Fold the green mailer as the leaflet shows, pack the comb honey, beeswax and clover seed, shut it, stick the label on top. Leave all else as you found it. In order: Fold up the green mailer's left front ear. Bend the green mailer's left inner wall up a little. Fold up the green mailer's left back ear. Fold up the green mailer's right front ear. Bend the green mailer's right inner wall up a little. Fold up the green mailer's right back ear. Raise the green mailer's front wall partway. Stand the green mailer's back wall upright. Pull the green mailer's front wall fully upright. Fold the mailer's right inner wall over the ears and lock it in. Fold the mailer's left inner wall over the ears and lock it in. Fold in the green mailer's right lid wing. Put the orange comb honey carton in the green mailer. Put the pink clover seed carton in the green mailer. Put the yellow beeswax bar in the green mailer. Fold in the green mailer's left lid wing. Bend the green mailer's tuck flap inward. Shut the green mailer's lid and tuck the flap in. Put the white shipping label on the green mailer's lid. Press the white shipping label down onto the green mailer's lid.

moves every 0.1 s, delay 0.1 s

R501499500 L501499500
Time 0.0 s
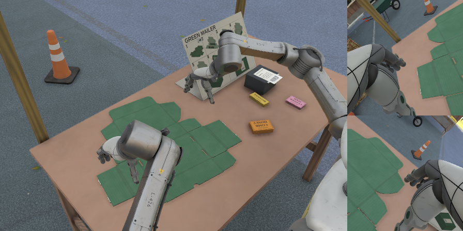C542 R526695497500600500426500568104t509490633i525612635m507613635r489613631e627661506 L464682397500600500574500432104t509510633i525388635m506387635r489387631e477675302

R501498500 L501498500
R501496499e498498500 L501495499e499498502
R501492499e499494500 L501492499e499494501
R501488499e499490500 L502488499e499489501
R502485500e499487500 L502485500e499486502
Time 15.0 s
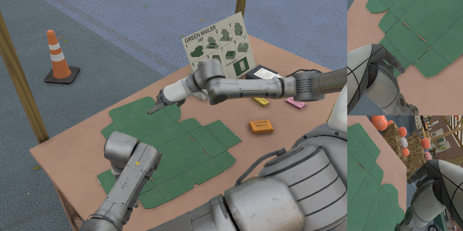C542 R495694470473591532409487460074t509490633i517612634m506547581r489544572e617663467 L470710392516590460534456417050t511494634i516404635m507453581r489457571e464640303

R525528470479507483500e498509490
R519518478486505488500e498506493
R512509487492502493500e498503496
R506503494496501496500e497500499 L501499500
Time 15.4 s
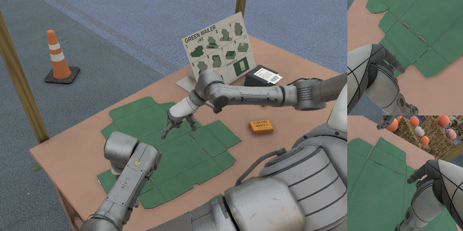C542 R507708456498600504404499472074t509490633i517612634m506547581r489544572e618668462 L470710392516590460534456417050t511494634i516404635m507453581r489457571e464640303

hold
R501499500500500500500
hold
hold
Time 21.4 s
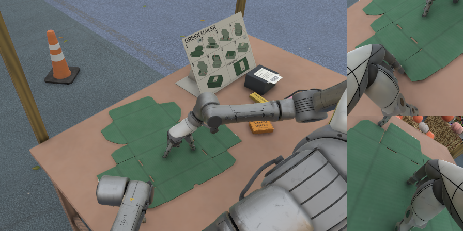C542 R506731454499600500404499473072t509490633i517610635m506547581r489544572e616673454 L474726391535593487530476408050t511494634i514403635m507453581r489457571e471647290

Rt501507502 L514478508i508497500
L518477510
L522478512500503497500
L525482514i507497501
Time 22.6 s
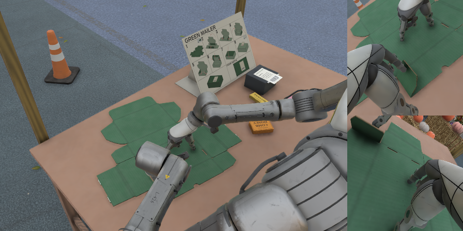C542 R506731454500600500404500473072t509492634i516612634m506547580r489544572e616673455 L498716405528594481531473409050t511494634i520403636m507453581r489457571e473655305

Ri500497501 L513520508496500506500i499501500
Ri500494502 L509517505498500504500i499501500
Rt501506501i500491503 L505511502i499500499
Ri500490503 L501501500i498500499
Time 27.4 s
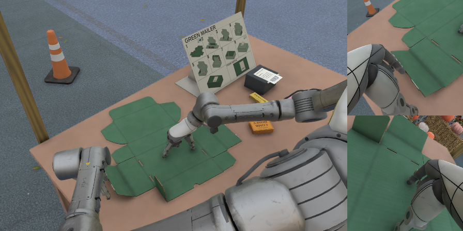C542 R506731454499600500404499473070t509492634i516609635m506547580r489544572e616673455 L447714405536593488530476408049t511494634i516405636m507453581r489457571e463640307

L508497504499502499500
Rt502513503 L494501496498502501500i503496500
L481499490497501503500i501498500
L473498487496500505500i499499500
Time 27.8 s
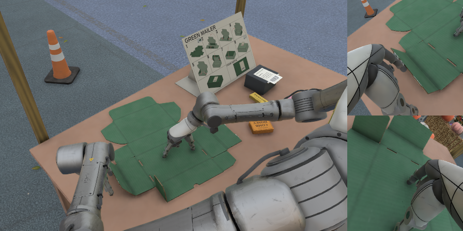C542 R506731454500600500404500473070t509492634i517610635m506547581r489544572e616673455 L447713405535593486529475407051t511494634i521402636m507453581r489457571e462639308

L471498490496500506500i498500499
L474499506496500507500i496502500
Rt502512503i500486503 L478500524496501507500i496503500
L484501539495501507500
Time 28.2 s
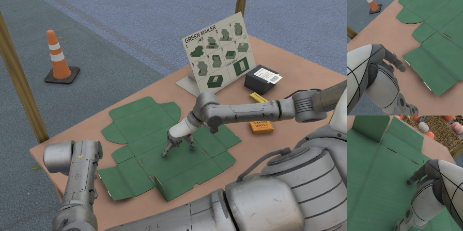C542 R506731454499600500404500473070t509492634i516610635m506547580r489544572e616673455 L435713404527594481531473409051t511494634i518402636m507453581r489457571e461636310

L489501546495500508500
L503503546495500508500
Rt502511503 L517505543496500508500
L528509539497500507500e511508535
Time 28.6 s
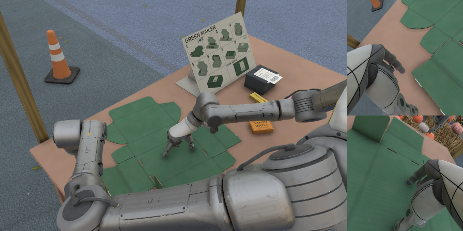C542 R506731454499600500404499473070t509492634i516609635m506547581r489544572e616673454 L432714421518595474533469411050t511494634i516404636m507453581r489457571e462638330

L530513534498500506500e512509531
L524520524
L516526513499500502500
L508527505
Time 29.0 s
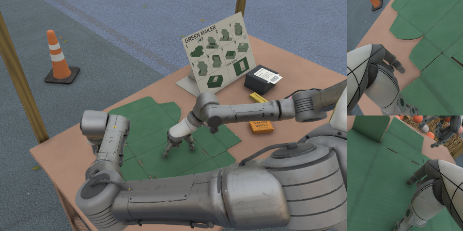C542 R506731454499600500404499473070t509493634i516609635m506547581r489544572e616673454 L442720433512595471535469412050t511494634i516404636m507453581r489457571e467641342

Rt502510502 L504523502
L502514501
hold
hold
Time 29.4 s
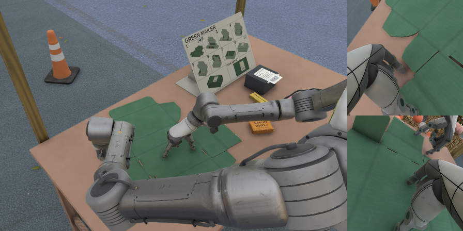C542 R506731454500600500404500473070t509492634i516609635m506547581r489544572e616673454 L444727435511595471536469412049t511494634i516406636m507453581r489457571e470646346

hold
L505503501i501497500
Ri501487503 L510502504
L513501506
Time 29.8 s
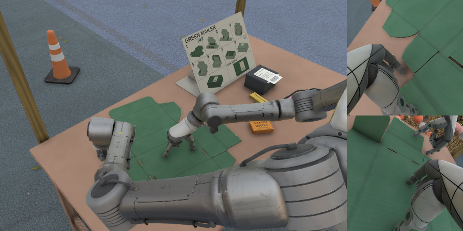C542 R506731454499600500404500472070t509492633i516609635m506547580r489544572e616673454 L444727435511595472536470412049t511494634i515406636m507453581r489457571e470646345

L512502506499500498500i501496499
L507502503502500494500i501496499
L502502500505501490500
Rt501510503 L500502499507501488500i504496500
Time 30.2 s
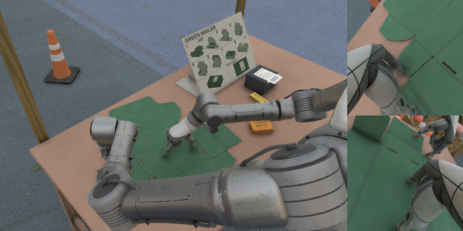C542 R506731454499600500404500473070t509492633i516609635m506547581r489544572e616673454 L447727436515595474535470411049t511494634i514405635m507453581r489457571e471647346

L499502499507501487500
L500502499507501487500i505496501
L501501500507501488500i505495501
L503497501505501491500
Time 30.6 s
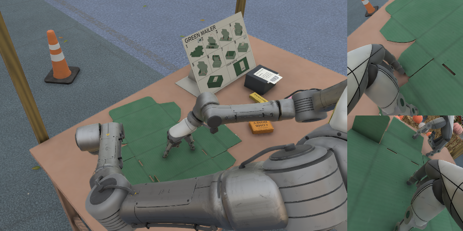C542 R506731454499600500404499473070t509492634i516608635m506547581r489544572e616673454 L446728436530594484531474408049t511494634i514405635m507453581r489457571e471647344

L505492502503501494500i506495501
L508486505i506495500
Ri501488502 L511481507
L514477509i507495500
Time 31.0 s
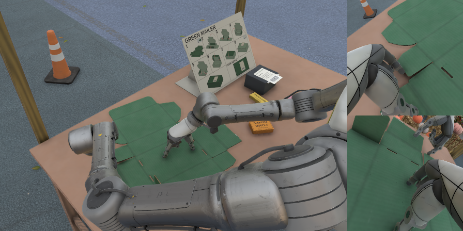C542 R506731454499600500404499473070t509492634i516608635m506547581r489544572e616673454 L446724436536592487530475408049t511494634i514405635m507453581r489457571e470647342

L518476511e494491500
L522478513i508494500
L525481514
L529487516
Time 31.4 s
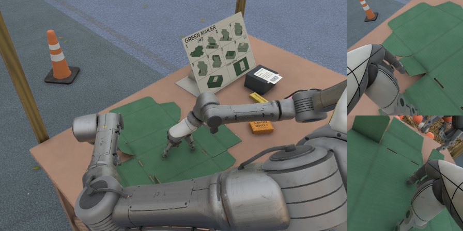C542 R506731454499600500404499473070t509492634i516609635m506547581r489544572e616673454 L451714439536593488530477408049t511494634i518404636m507453581r489457571e467643340

R504511501 L528489517i502497500
Ri501487503 L529495518498501501500i500499500
L529502518497501504500i499500500
L528513518495500507500i498501500
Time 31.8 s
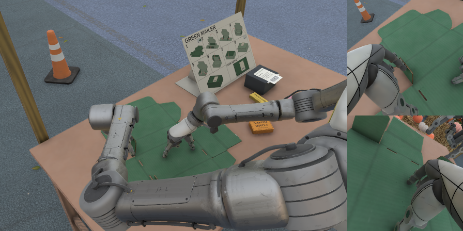C542 R506731454499600500404499473070t509492634i517609635m506547581r489544572e616673454 L463712446535593486529475408052t511494634i522399635m507453581r489457571e468644343

L525521516494500510500i498502500
L522524513494500510500i498503500
Rt501509502 L518522510495500509500i498503500
L513520507496500506500
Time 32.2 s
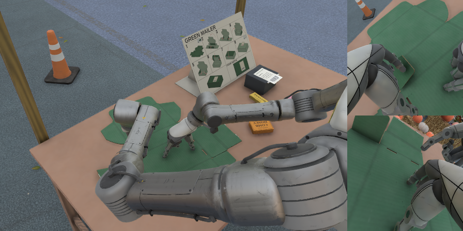C542 R506731454499600500404499473070t509492634i517609635m506547580r489544572e616673454 L473720452523595478532471410051t511494634i519402635m507453581r489457571e474647352

L509517505498501504500i498502501
L504510503
Li499501500
hold
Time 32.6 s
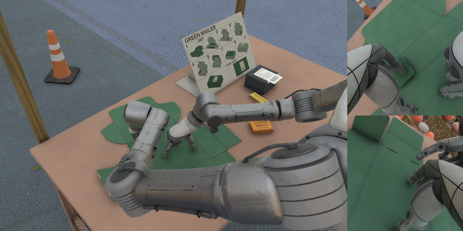C542 R506731454499600500404500473070t509492634i517609635m506547580r489544572e616673454 L475725454518595476533471410049t511494634i516406636m507453581r489457571e478650357

Li500498500
R504510500t501508502 L500500498499500499500i500498500
R504503500t501506501i501489502 L496484496500500498500i500497500
R504493500i500489502 L491467494501500497500e483483490
R506475501t501505500i500492501 L486456491501500496500
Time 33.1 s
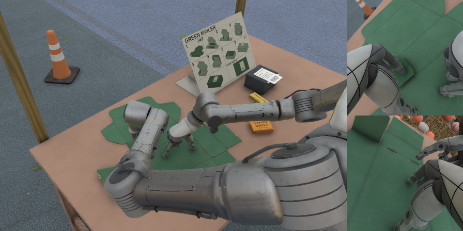C542 R506731454500600500404500473069t509493634i517609635m506547580r489544572e616673455 L475723454519595476533471410049t511494634i516404636m507453581r489457571e477649356

R507459502t501504499i499496499 L484455487501500497500t500503500i500496500
R507453501t501506499i499501498 L484461485501502498500t499506500i500494500
R507458500500502499500t501503500i500499499 L487470487502505499500t498509500i500491500
R513471499499507498500t501504500i500497500 L499484491503511500500t498511500i500491500
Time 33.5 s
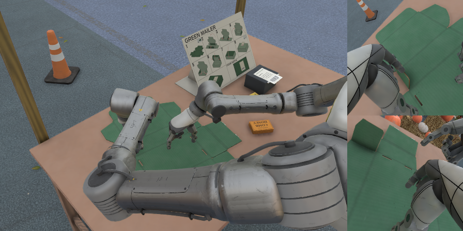C542 R508718455501600501404501473056t510501634i516599636m506547580r489544572e619670459 L468706449522595478531472409054t511497634i516400636m507453581r489457571e468641349

R521484499499512496500t500507501i500492501m500500499 L510495496504516501500t499508499i500493499
R530494498498516495500t501520500i501481500m500500497r500500497 L518502498505519501500
R534498498498518495500t500501500i500500499m500499500r500499500 L519502498505519502500
R534501498499518495500i500506499m500500501 L519502497505519502500t500501500i500499500
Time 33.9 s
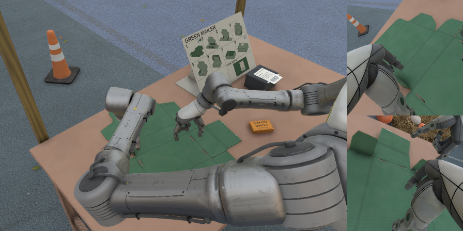C542 R516709455505600499401505488043t512510635i516590636m506547579r489544571e625671459 L470703447517597480512478403070t509508633i516390635m507453581r489457571e466639345

R534502498499518494500r500500502 L519502497505519501500
R534502497498518494500 L519503497506520501500
R534502498498518494500 L518503497506519501500
R534502498499518494500 L518503497506519501500
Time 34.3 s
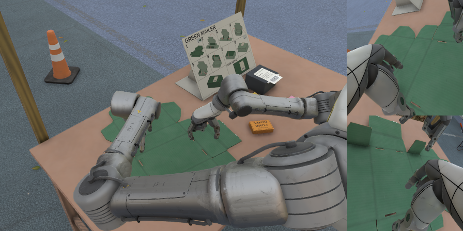C542 R530710454511599494402512514049t511506634i516596635m506547580r489543572e635676453 L478704447509598484485485402071t509509633i516389635m507453581r489457571e466640343

R534502498499518494500 L518502497505519501500
R534501498499519494500 L518502497505520501500
R534501498499519494500 L518502497505520501500
R534502498499518494500 L519504497506520501500e500498504
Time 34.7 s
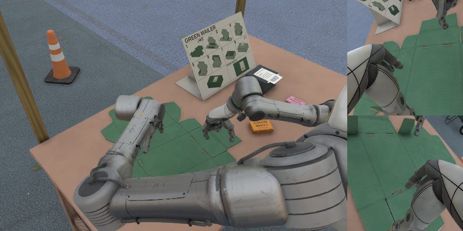C542 R544710453516598488410520539050t511506634i516596635m506547580r489543572e644680447 L485705446503599490459492409071t509509633i516389635m507453581r489457571e466640342

R534502498499518494500 L519507497506519501500
R535503498499518495500 L515512498504515501500
R533505497499517495500 L511518498502510501500
R527512496499514495500 L507528499501505501500
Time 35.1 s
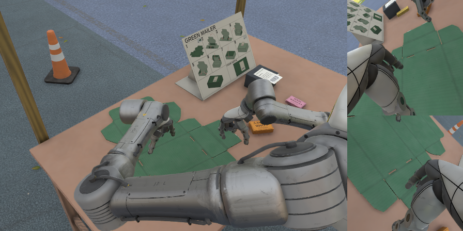C542 R558711452519596481425526561050t511506634i516596635m506547580r489543572e652682439 L491708445499600497436498423071t509509633i516389635m507453581r489457571e466640344

R519519495499510496500 L504537500
R511527494 L503541501
R505531494500502499500 L503540501
R502530494 L503529500
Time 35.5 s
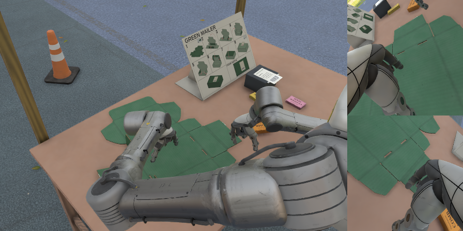C542 R567718450520595477436531571050t511506634i516596635m506547580r489543572e658684432 L493723446499600498433498426071t509509633i516389635m507453581r489457571e471647346

R500524496 L502517499501500500500
R500513498 L500511499
R500504499 L500511499
L500511499
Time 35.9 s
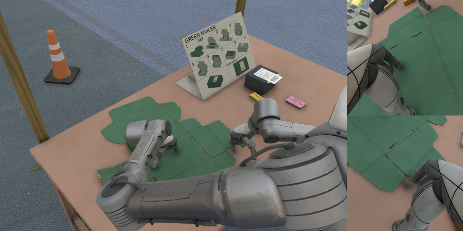C542 R567727449520595477437531571049t511506634i516595635m506547580r489543572e659685429 L494731446500600499433499426071t509509633i516389635m507453581r489457571e475651347

hold
R500503500i501500501
Li501500500
R500502499 Lt500498501
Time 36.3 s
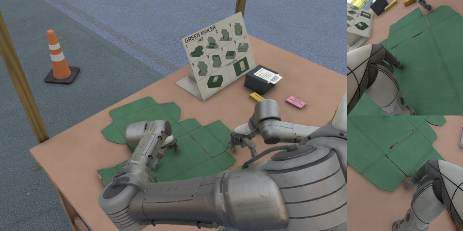C542 R567727449520596478437529572049t511506634i516595635m506547580r489543572e659685429 L494731446500600501433500426072t509510633i516390635m507453581r489457571e475651348

R496502497
R492501495
R489501493
R490501493498499500500i502503500 Lt500497501
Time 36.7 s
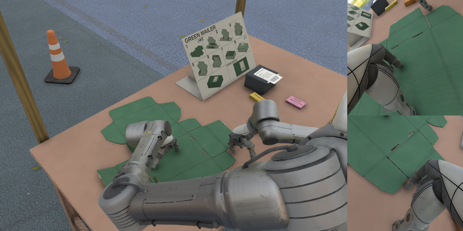C542 R565727448520595478437530572049t511506634i516594636m506547580r489543572e658686429 L494731446500600501433501426072t509509633i516389635m507453581r489457571e475652348

R495501496496499504500 Li500501500
R500501499494499509500i502504500
R502501500492499511500i504504500
R502501501491499512500i504504500
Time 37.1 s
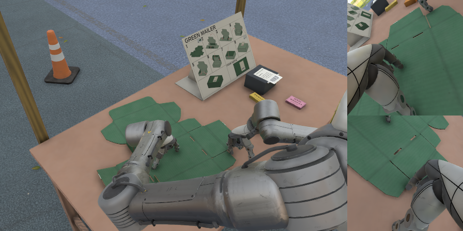C542 R564728447513596473434528570049t511506634i514594635m506547580r489543572e658686427 L494731446500600501433501426072t509509633i516389634m507453581r489457571e475652348

R502501501491499512500i505504500
R501501501492499512500i505505500
R499497499494499509500 Lt500496501i500502500
R497492497 Li500503501
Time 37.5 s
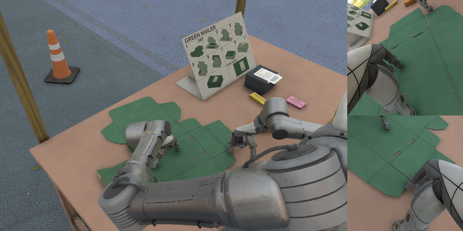C542 R565728448498593463431525567049t511506634i515595635m506547580r489543572e667684425 L494731446500600501433501426072t509509633i516389634m507453581r489457571e475652348

R493485496i506505501 Li500505501
R491481494499498502500 Lt501495502i500507502
R488478492499498502500 Li500508502
R484476490i507506500 Lt501494502i500510503
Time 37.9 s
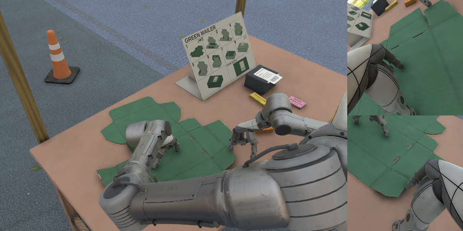C542 R564722447496593462430524568049t511506634i514594636m506547580r489543572e668684425 L494731447500600501433501426072t509510633i516390635m507453581r489457571e475652348

R480477487i508507500 Li501511503
R477481485i507507499 Lt501493502i501512503
R474486482 Li501512502
R473488483 Li500513502
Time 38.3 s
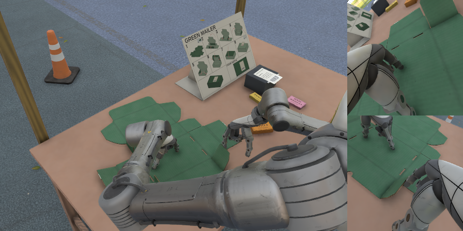C542 R556713442495592462430524567051t511506634i521599636m506547580r489543572e661685427 L494731447501600501433501426072t509510633i517391635m507453581r489457571e475652348

R472494483501499498500i499501500 Lt501492502
R471502482502499496500i498499500e465505501 Li500514503
R472513483504500493500i498498500e464504501
R476521485506500490500i498498500e465504499 Lt501491502
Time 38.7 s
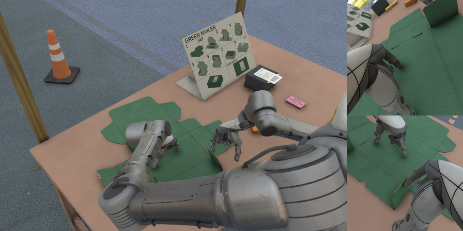C542 R545713435499593464430525567052t511506634i520600635m506547580r489543572e648688427 L494731447500600501433501426072t509510633i516390635m507453581r489457571e475652347

R480524487507500490500i498498500
R483522489506500491500i499498501
R487519492503500494500i499498500 Lt501490503
R492517495502500497500i499498500
